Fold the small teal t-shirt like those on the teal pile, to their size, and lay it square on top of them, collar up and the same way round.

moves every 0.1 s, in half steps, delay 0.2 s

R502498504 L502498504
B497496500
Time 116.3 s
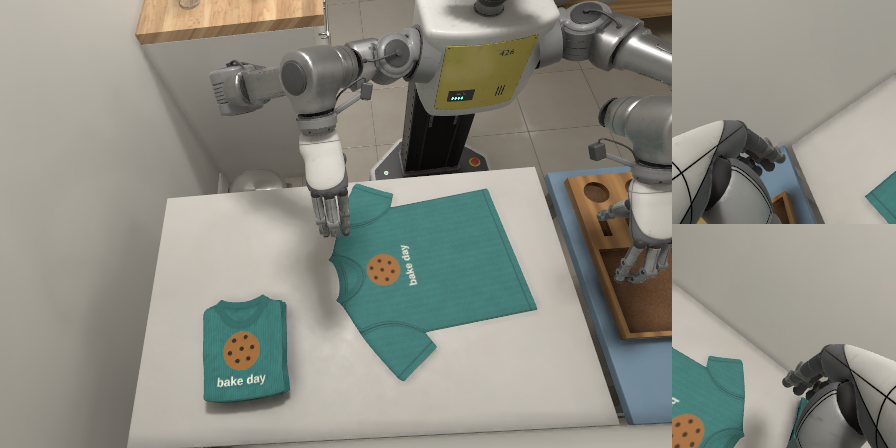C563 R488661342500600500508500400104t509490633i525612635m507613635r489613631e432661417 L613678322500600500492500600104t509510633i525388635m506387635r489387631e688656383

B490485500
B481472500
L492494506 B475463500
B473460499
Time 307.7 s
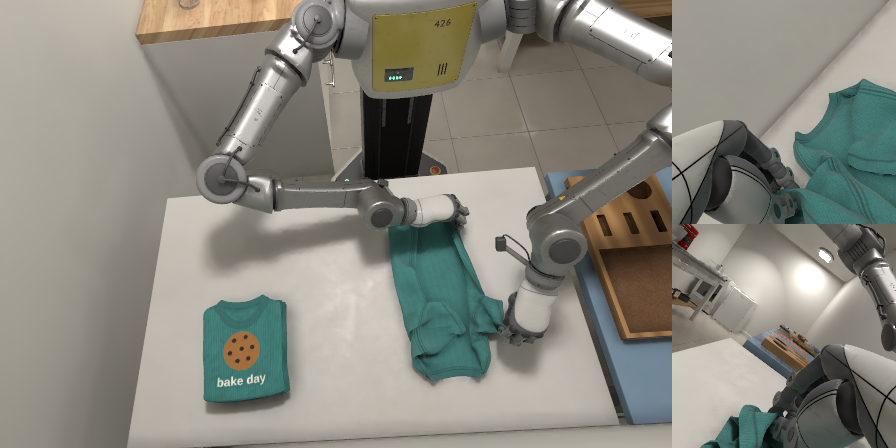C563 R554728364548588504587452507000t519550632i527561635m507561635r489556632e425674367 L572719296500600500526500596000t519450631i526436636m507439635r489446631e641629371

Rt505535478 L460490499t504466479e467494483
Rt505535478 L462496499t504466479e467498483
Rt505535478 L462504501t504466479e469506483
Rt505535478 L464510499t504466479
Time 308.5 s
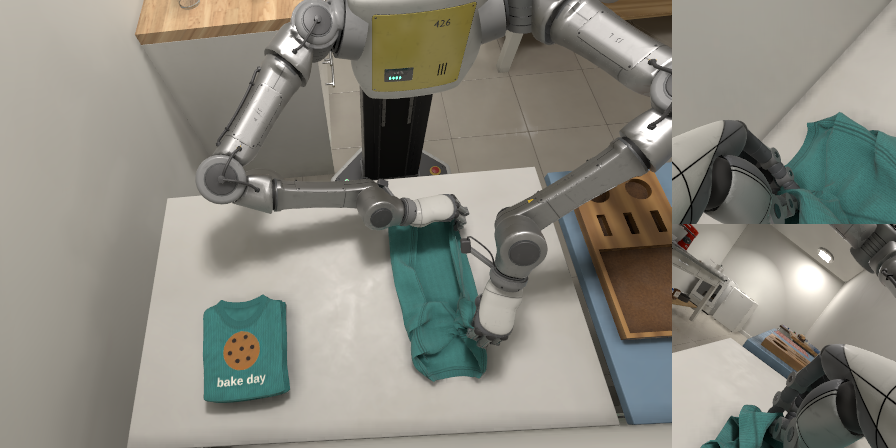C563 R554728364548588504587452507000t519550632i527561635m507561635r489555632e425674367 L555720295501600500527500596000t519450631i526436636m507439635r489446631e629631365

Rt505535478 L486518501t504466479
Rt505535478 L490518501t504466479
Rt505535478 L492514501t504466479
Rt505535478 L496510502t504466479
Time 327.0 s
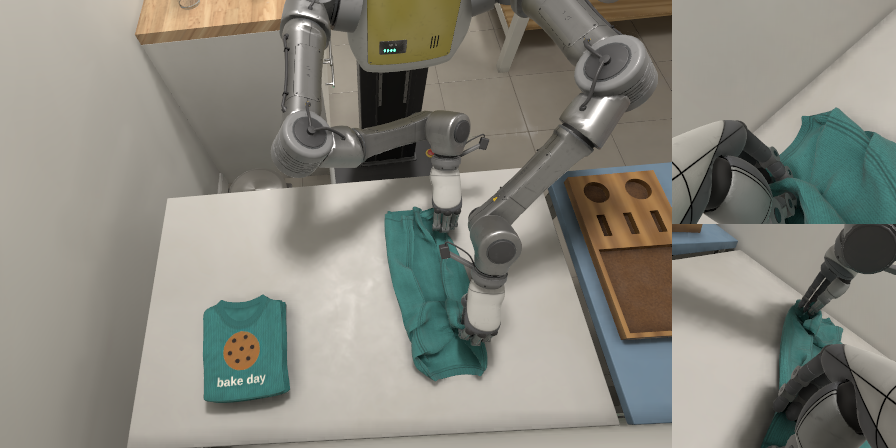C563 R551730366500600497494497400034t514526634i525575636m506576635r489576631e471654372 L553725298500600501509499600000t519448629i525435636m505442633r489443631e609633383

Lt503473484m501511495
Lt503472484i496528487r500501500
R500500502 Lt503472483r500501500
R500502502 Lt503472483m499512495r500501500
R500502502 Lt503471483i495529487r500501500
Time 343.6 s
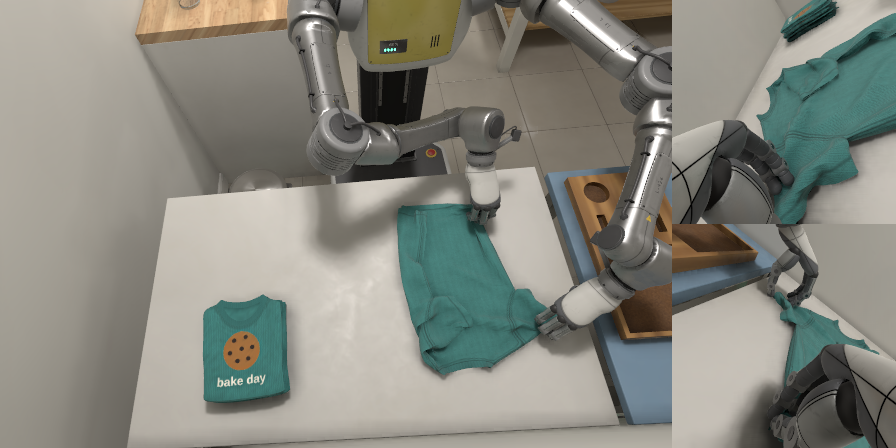C563 R573730369500600501507501400000t519553630i527564636m506562634r489557632e488655373 L602731302496600497584505554038t514477634i525423635m507423635r489424631e643653396

Rt504531480 Lt504460484i498522493m499512496r500503500
Rt504531480 Lt502472487i499518494m500511497r500504500
Rt504531480 Lt500485493i499513496m500507499r500505500
Rt504531480 L496498502t499491498i499510498m500504501r500505500
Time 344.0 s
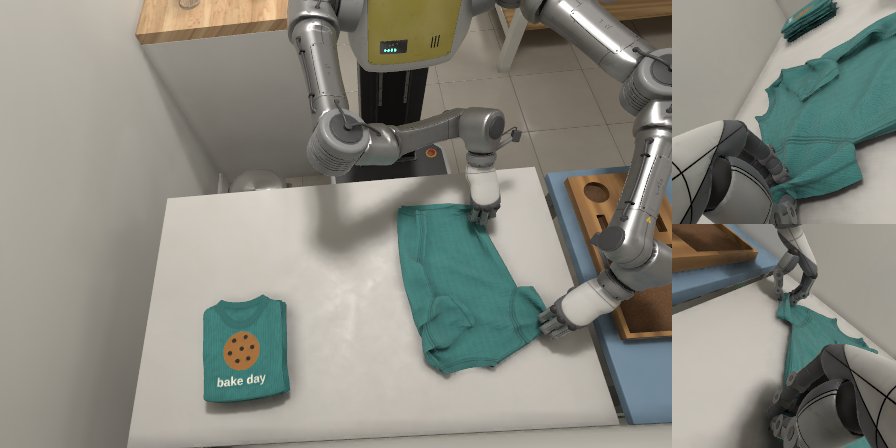C563 R573730369500600501507501400000t519553630i527564636m506562634r489557632e488655373 L602732302495600497584506554000t519451627i524435632m506434632r489429631e643654396

Rt504531480 L496500502t498497500i499508499m500502501r500505500
Rt504531480 L498502502t498501502i500505500m500501501r500505500
Rt504531480 Lt498504502i500504500r500504500
Rt504531480 Lt498505502i500502500m500501501r500503500
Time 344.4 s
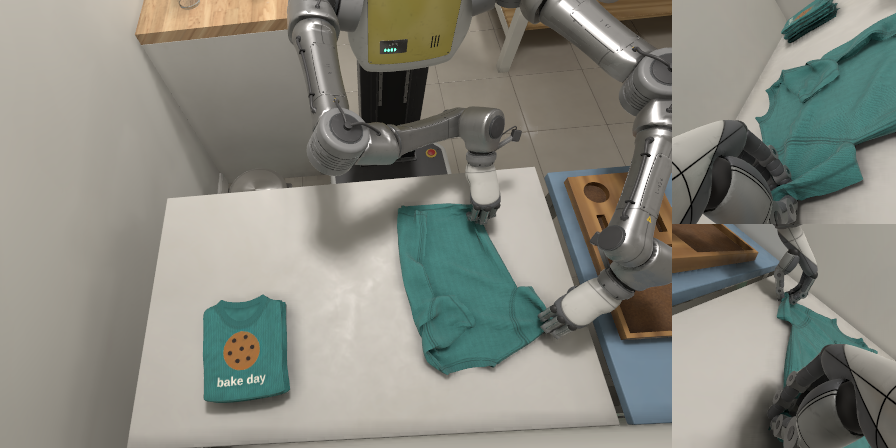C563 R573730369500600501507501400000t519553630i527564636m506562634r489557632e488655373 L602732302495600497584506554001t518453630i524436634m506435634r489435631e643654396

Rt504531480 Lt498504502i500501500m500500501
Rt504531480 Lt498505502i500499501m500498501r500499500
Rt504531480 Lt498508502i501495501m500495501r500494500
Rt504531480 Lt498510502i501493501m501494501r500492500
Rt504531480 Lt498510502i501493501
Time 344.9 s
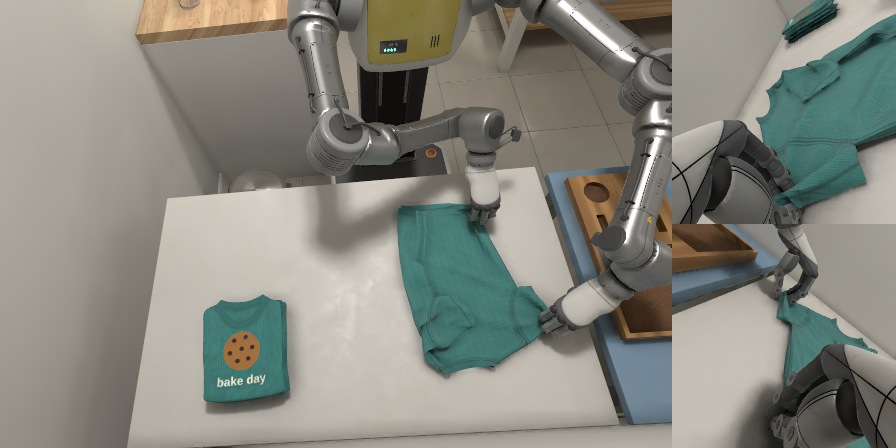C563 R573730369500600501507501400000t519553630i527564636m506562634r489557632e488655373 L602732302495600496584506554007t517459633i524437634m506436634r489437631e643654396

Rt504531480 Lt498510502i500494501m500496501
Rt504531480 Lt499506502i500500501m500501501r500502500
Rt504531480 Lt499500500i500502500m500501500r500505500
Rt504531480 L500504504t500491498i499507498m500503499r500505500
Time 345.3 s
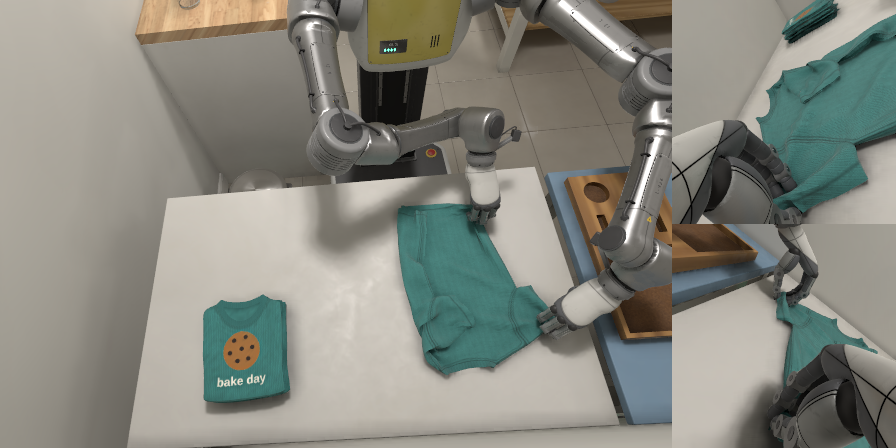C563 R573730369500600501507501400000t519553630i527564636m506562634r489557632e488655373 L602732302495600497584506554016t516463633i525431635m507430635r489430631e643654396

Rt504531480 Lt501482494i499511496m500505498r500504500
Rt504531480 Lt502479492i499512496m500506498
Rt504531480 Lt503473486i498516494m499509497
Rt504531480 Lt503471484i498518493m499509497r500501500
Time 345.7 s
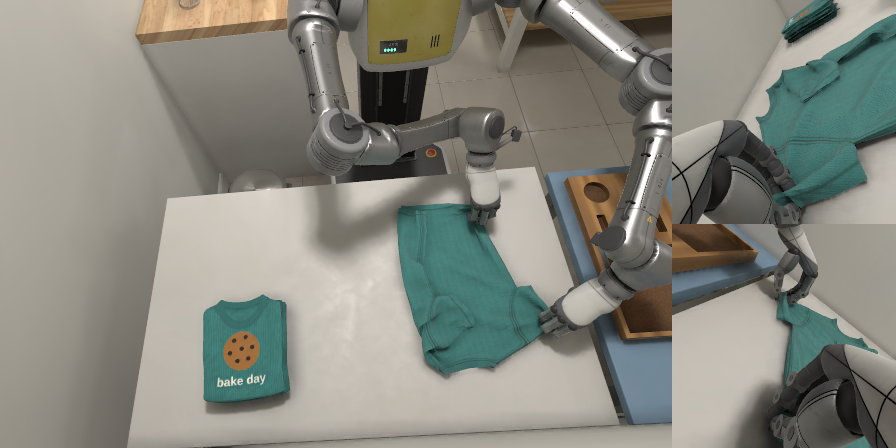C563 R573730369500600501507501400000t519553630i527564636m506562634r489557632e488655373 L602732302495600497584506554003t518455631i524437634m507434634r489435631e643654396

Rt504531480 L498502504t504468482i497520492m500509497r500502500
Rt504531480 Lt504467481i497521491m500509497
Rt504531480 L498504504t504467480i497522490m500510496r500502500
Rt504531480 Lt504467480i498524490r500502500
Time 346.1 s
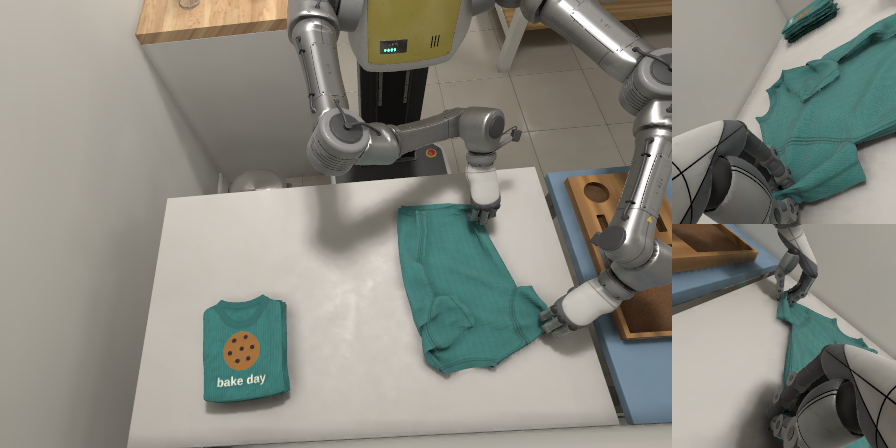C563 R573730369500600501507501400000t519553630i527564636m506562634r489557632e488655373 L602732302495600497584506554000t518453631i523436634m506438633r489438631e643654396

Rt504531480 Lt504467480
Rt504531480 Lt504467480m499509496r500502500
Rt504531480 Lt504467481m499511496r500502500
Rt504531480 Lt504467480i491519491
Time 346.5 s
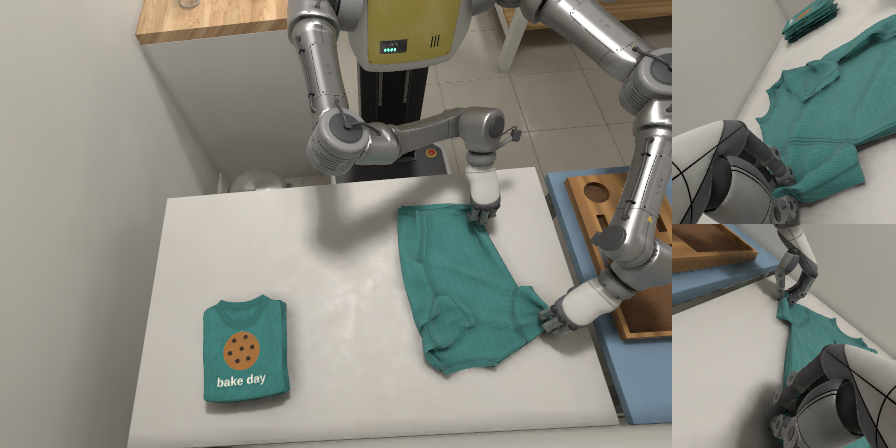C563 R573730369500600501507501400000t519553630i527564636m506562634r489557632e488655373 L602732302495600496584506554000t519451631i530440634m507438634r489440631e643654396

Rt504531480 Lt504467480m500512495r500501500
Rt504531480 Lt504467480i490520491r500502500
Rt504531480 Lt504467480
Rt504531480 Lt504467480
Rt504531480 Lt504467480i493523489m500512494
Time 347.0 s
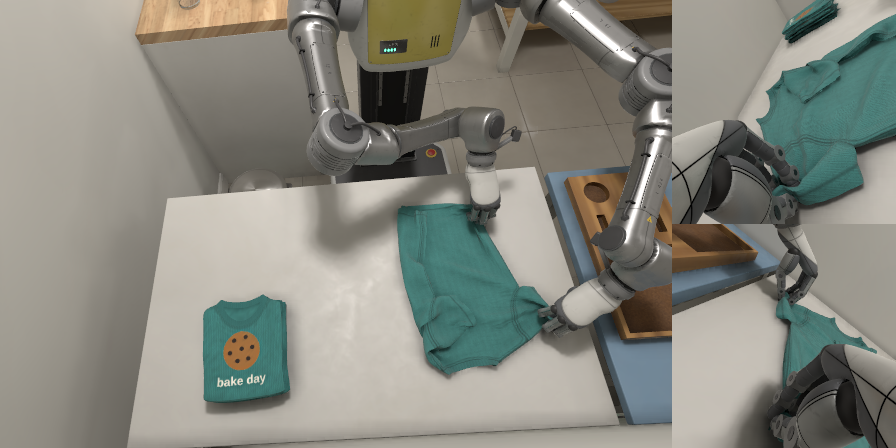C563 R573730369500600501507501400000t519553630i527564636m506562634r489557632e488655373 L602732302495600497584506554000t519450631i529439635m506439634r489443631e643654396

Rt504531480 Lt504467480i493524489
Rt504531480 Lt504467479
R498498502t504531480 L496502502500500496500t504466479i494525488
R498496504498498498500t504531480 L494494504t504466479
